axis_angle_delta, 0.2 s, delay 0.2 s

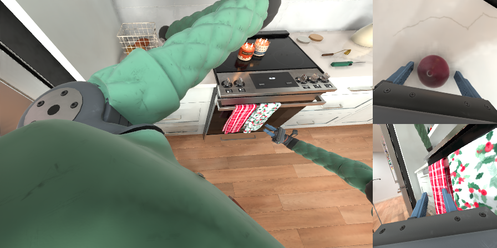R 800 -94 723, -17 96 21, 98 18 0, 35. L 718 643 944, 36 -10 -93, -44 -90 -8, 101. Camera 117 45 1489, 38 34 -86, 66 -75 -1

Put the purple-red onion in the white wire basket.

right position: 0.0 0.0 0.0; rotation: -0.40 0.89 0.22 0.1
left position: 0.0 0.0 -0.1; rotation: 0.14 0.97 0.18 0.1; gripper: 9.3
